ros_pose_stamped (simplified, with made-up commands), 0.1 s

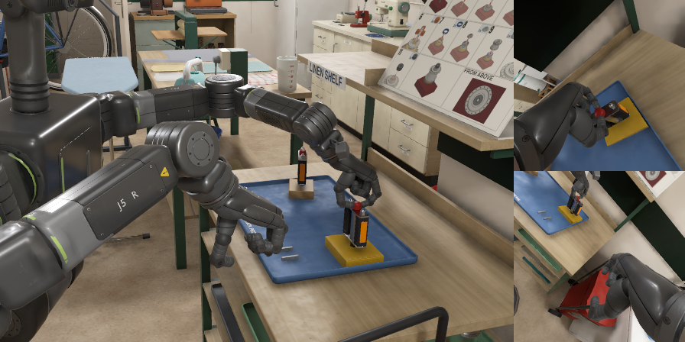R 425 -217 222, 0 0 -100, 82 57 0, 32, tips 16 15 109, 15 80 110, 6 43 74, -10 40 66, -22 39 59. L 620 211 120, -2 -2 -100, -93 -36 2, 7, tips 18 -31 106, 18 -61 108, 6 -45 63, -10 -43 56, -22 -42 51. Base. Camera 495 -926 638, -8 93 -36, 100 9 1
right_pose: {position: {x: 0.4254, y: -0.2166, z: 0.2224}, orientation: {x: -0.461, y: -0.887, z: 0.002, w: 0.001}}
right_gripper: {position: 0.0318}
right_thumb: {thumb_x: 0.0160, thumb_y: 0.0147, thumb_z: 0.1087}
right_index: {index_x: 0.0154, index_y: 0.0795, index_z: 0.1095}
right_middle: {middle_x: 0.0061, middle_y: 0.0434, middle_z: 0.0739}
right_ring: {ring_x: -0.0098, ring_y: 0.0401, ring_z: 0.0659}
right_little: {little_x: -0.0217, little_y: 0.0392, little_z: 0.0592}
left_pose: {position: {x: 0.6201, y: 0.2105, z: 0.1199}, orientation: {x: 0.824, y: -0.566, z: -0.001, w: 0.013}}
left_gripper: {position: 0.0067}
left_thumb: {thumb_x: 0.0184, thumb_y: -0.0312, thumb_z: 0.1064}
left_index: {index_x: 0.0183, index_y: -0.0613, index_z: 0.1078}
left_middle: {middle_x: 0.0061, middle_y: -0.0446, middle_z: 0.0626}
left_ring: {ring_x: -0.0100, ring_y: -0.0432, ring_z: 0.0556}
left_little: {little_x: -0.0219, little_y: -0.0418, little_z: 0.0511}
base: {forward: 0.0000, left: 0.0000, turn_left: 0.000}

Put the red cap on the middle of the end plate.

right_gripper: {position: 0.0322}
right_thumb: {thumb_x: 0.0159, thumb_y: 0.0146, thumb_z: 0.1087}
right_index: {index_x: 0.0153, index_y: 0.0796, index_z: 0.1095}
right_middle: {middle_x: 0.0067, middle_y: 0.0439, middle_z: 0.0741}
right_ring: {ring_x: -0.0099, ring_y: 0.0401, ring_z: 0.0659}
right_little: {little_x: -0.0216, little_y: 0.0392, little_z: 0.0593}
left_pose: {position: {x: 0.6200, y: 0.2108, z: 0.1193}, orientation: {x: 0.824, y: -0.566, z: -0.001, w: 0.013}}
left_gripper: {position: 0.0000}
left_thumb: {thumb_x: 0.0185, thumb_y: -0.0360, thumb_z: 0.1045}
left_index: {index_x: 0.0196, index_y: -0.0543, index_z: 0.1044}
left_middle: {middle_x: 0.0061, middle_y: -0.0441, middle_z: 0.0628}
left_ring: {ring_x: -0.0103, ring_y: -0.0427, ring_z: 0.0558}
left_little: {little_x: -0.0212, little_y: -0.0409, little_z: 0.0518}
